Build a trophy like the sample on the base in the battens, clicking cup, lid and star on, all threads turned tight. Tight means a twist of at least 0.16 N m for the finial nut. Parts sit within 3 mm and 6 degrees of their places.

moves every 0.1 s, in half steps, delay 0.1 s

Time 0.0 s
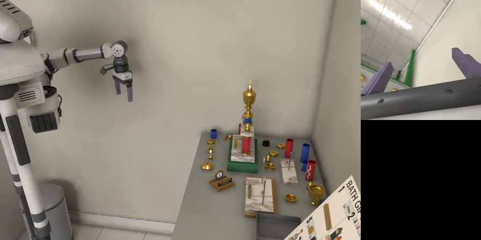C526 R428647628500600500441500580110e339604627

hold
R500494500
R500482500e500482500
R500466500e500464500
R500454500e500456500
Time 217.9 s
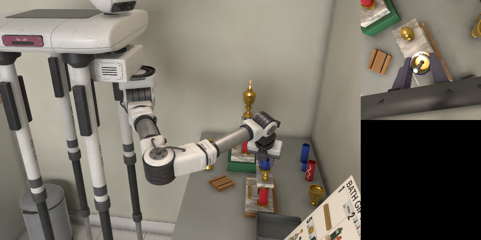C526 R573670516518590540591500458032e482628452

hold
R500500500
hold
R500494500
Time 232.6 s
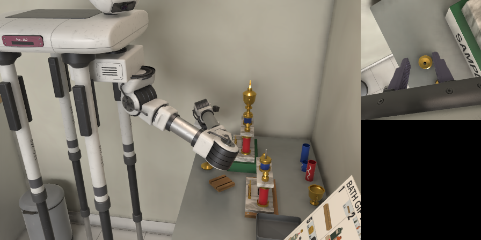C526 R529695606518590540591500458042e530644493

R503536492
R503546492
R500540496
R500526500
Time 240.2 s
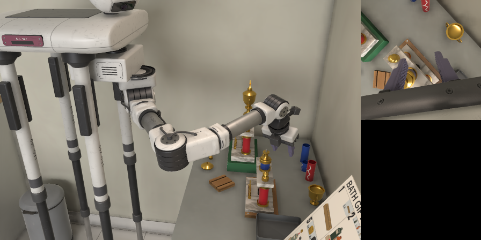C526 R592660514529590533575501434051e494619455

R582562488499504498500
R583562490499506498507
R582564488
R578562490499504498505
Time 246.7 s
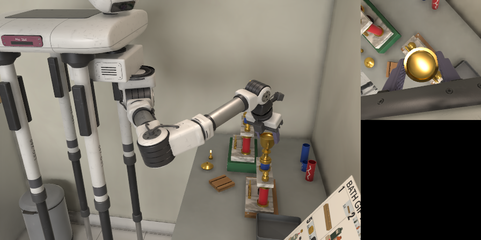C526 R573644516530589534576500435054e481613451

hold
R500518500
R500512500e508506503
R500504500
R500498500
R500496500
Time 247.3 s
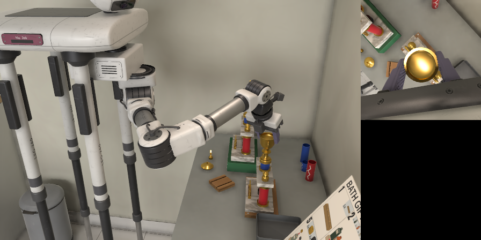C526 R573644516529590534576500435054e481613451

hold
hold
R500500500500500500500
hold
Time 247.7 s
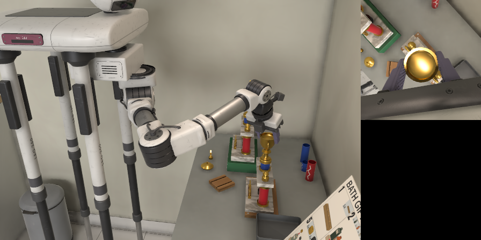C526 R574644516529590533576500435054e481613451

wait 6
R500500500500500500511
hold
hold
hold
hold
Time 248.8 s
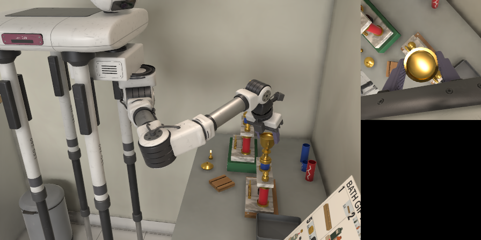C526 R574644516529590533576500435060e481613451

hold
hold
R500486500500498500500
R500462500
R492448508499498503497
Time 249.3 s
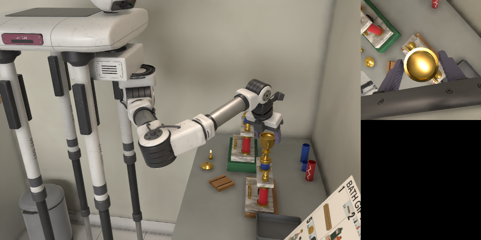C526 R574642516529590533576500435065e482611451

R483446521495500504491
R467472538492500506500
R449510557491500508485
R437536566490500511500
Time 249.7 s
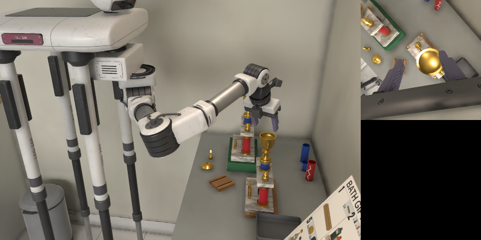C526 R568634522526592529576499436061e484603452

R436544569488500512490
R436544569487500510500
R434542570487498510494
R434542570488498512500
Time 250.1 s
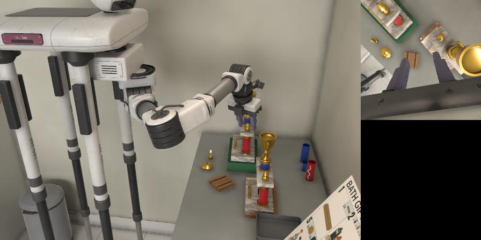C526 R554644537518596520576499435038e490598455

R436544569488500512494
R436544569488500512500
R434542570488500512495
R437546566490500511500
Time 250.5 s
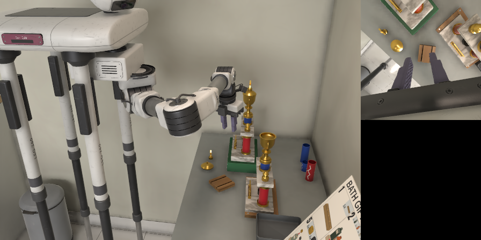C526 R540653553510599511577500436027e505592463

R440554563489500509496
R446564556491500508500e581510565
R455576548492500508500e575530561
R468588536494500507500
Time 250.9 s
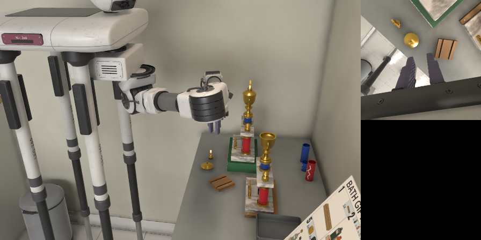C526 R527666566503600503577499436023e522594477

R477596523495498504500
R488598512
R495592504
R499572503
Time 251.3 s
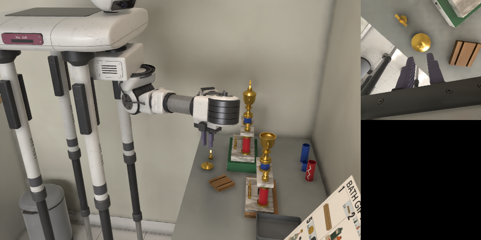C526 R523685570500600499577499436023e529602483

R500548500
R502524499
hold
R500500500
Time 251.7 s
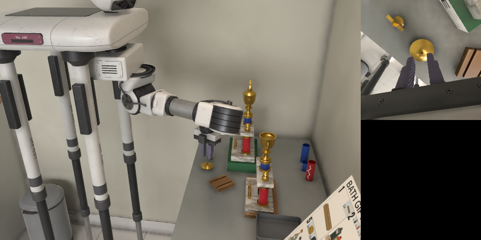C526 R523696570500600500577500436023e531609485

hold
hold
R499512498
R498530496
R500536496
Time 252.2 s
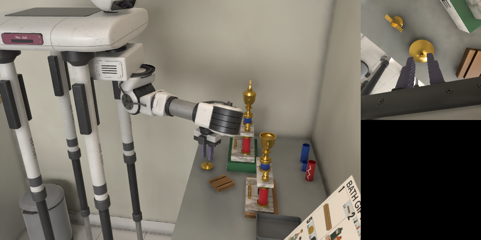C526 R523700570500600500577500436023e531611485

R501528497
R499518498
R499508498500502500500
hold
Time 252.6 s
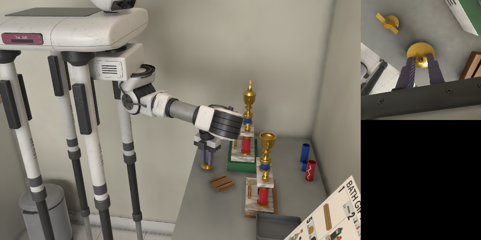C526 R523704570500600500577500436023e531614485

R500498500500500500477
hold
R500500500
hold
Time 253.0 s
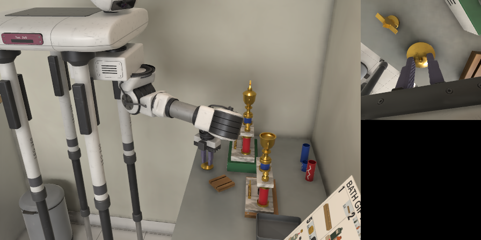C526 R523704570500600500577500436019e531614485

hold
hold
hold
R500484500
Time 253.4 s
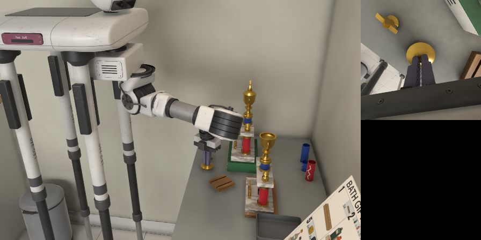C526 R523704570500600500577500436005e531614485

R500462500
R503436497
R506412493
R510402487
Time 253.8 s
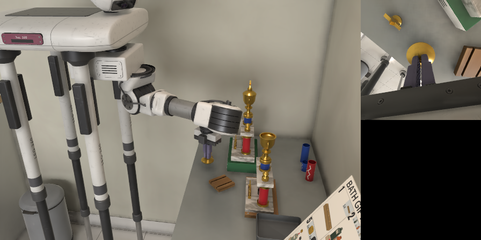C526 R524690569500600500577500436005e529605482

R515400480
R521402473e456448464
R525406467
R531412460
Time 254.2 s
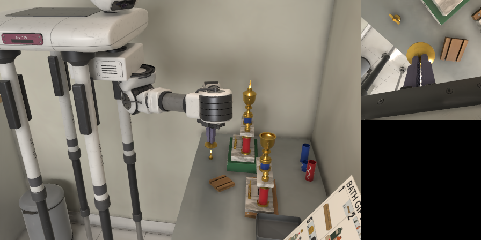C526 R528669563500600500577500436005e520592475

R537416454
R542420447
R547426443
R551434436
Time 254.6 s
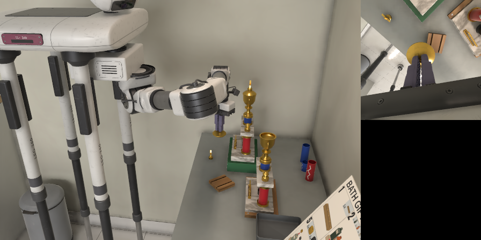C526 R536651552500600500577500436005e507586467

R555442430
R556446428
R556450428
R556454428
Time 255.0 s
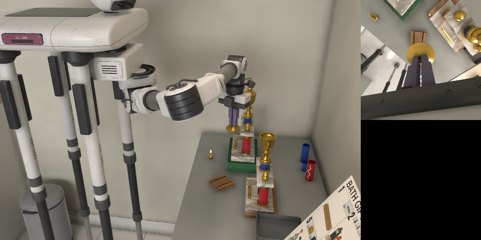C526 R548639537500600500577500436005e498584461

R558454427
R557454425
R557454425
R555468430
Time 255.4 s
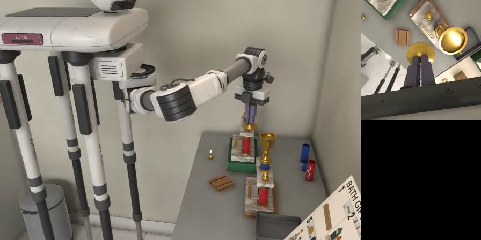C526 R561629520500600500577500436005e494583460

R550492435
R537514454
R517524479
R505520496
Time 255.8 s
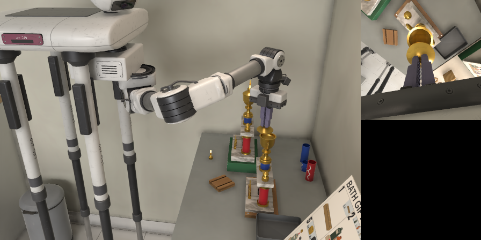C526 R569630510500600500577500436005e495586460

hold
R498502501
hold
hold
R508504509
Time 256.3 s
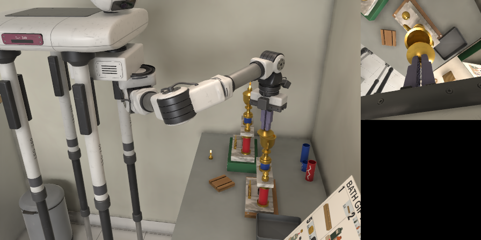C526 R569631510500600500577500436005e495586459

R520508526
R520514526
R512518512
R503520503
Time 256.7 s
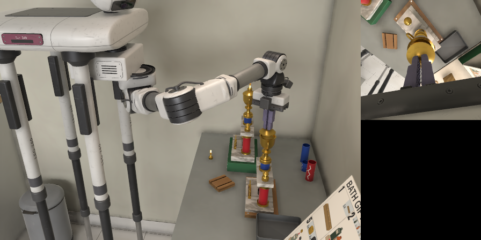C526 R572634515500600500577500436005e499587462

R500520500
R500520500
R500520500
R500520500
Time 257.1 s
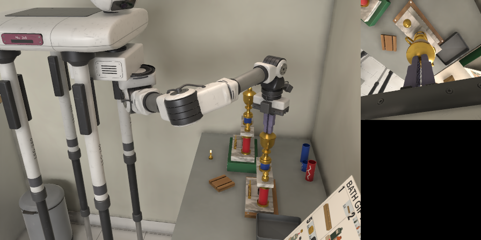C526 R572637515500600500577500436005e499588461

R500522500
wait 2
R500516500
R500510500e504510500
R500502500
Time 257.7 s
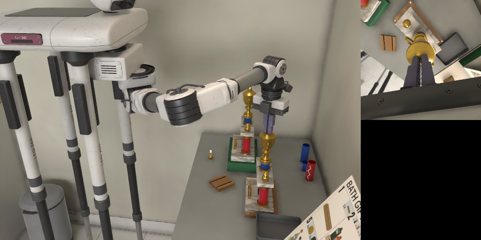C526 R572637515501600500577499436005e499589461

R500498500
R500496500
hold
hold
R500500500
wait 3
R500500500500500500510
hold
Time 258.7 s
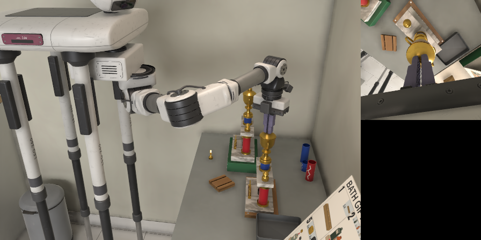C526 R572637514500600500577500436005e499589461

hold
hold
R500492500
R498472501
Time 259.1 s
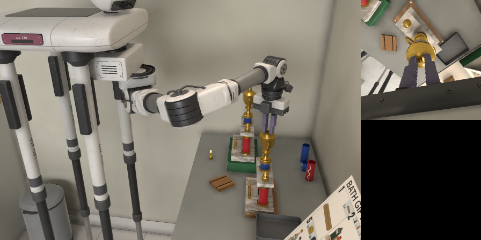C526 R572636514500600500577500436015e499589461

R494462511500498500500
R481474532502494499500
R470498552504490498500
R465530565505486496500
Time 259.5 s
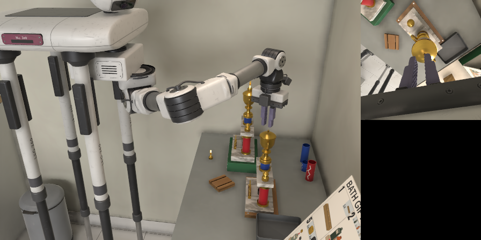C526 R570631518501600501578500438015e499586462

R461552571507484495503
R459562572507484497500
R459562570507484497500
R457560571507484497500
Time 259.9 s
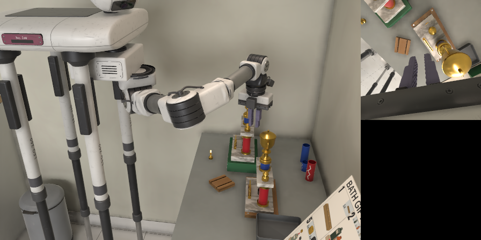C526 R561642535504600505585500448015e502592461

R459558572507486497503
R459560572507486497500
R459560570507484497500
R457560571507484497500
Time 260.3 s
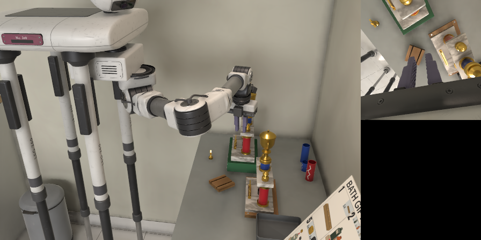C526 R552655550505599511591500458019e508599464

R458560573508484499500
R459558572508484499500
R459558572507486497503
R459560570507486497500e545546537
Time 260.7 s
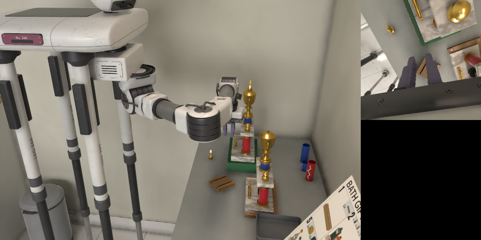C526 R542668566505598517595500469019e517606470

R457560571508484499500
R457560571506484499500
R460558568506486499500
R465556559506488499500
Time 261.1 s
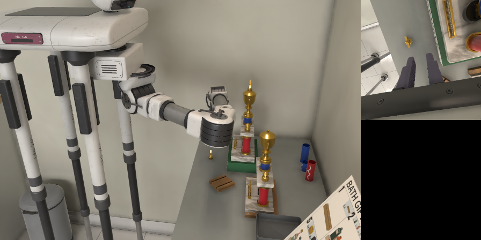C526 R533681582504597522598500480022e527617480

R473550544506490499500
R486538523504494498500
R495524509
hold
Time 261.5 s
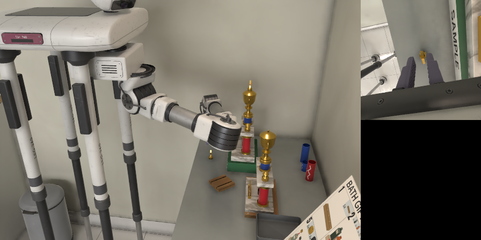C526 R528691590503597525599500486022e530623485

hold
hold
hold
R501520497
R501538493
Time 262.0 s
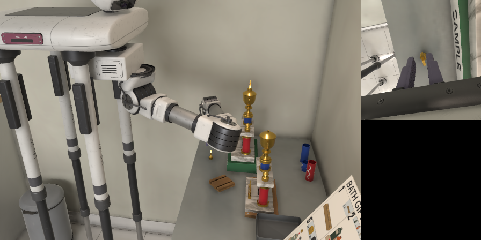C526 R528692590503597526599500486022e530623485

R502544495
R499540498
R500534500500498500500
R500524500
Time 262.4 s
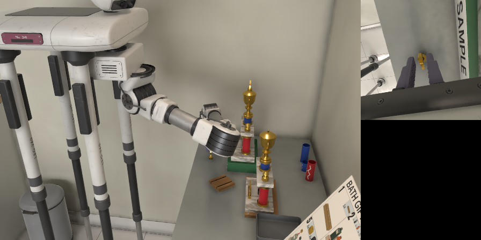C526 R528702589503597525599500486022e529628485

R500512500
R500504500
hold
R500500500500500500478
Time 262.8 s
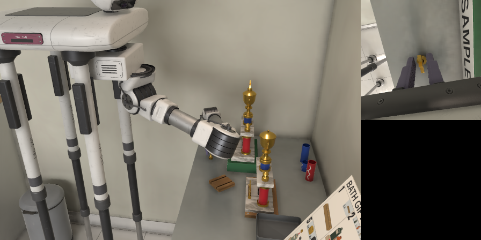C526 R528704589503597526599500487022e529629485

hold
hold
hold
hold
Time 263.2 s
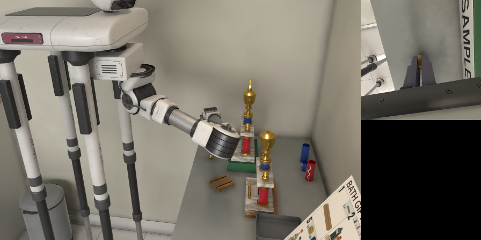C526 R528704589503597526599500487005e529629485

hold
R500496500
R499474498
R502448495
R506424489
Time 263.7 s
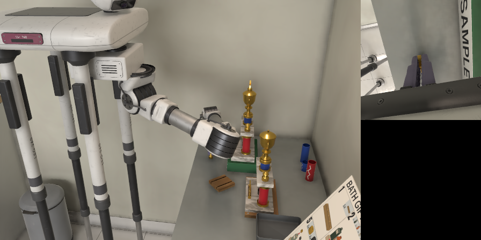C526 R528700589503597526599500487005e529626484

R511408480
R519404468500502500500e477442462
R527408456e464448452
R532418443e452456445
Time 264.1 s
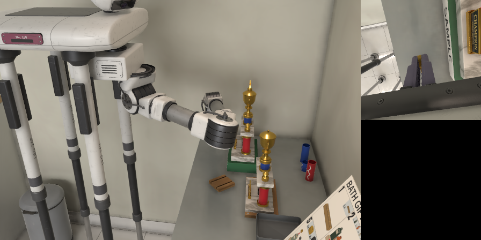C526 R532680583504597526599500486005e524614476

R537426434
R542434425
R543440423498502501500
R545440422
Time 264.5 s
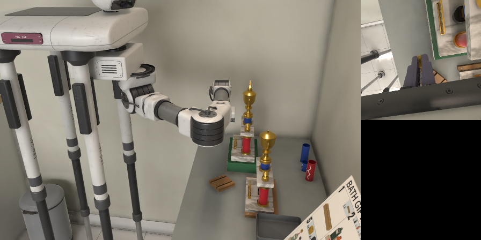C526 R540664568504597526599500486005e511606465

R545440422
R543440423e450494469
R543442423500502500500e455492476
R545442422e462486482
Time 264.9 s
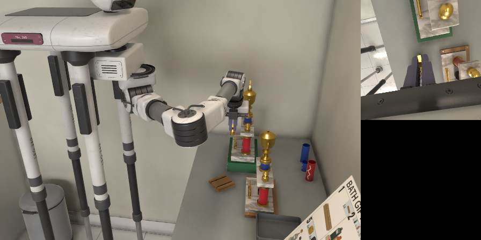C526 R549651551504597526599500485005e499603458

R545440422
R543442423
R543442423500502500500
R543440423
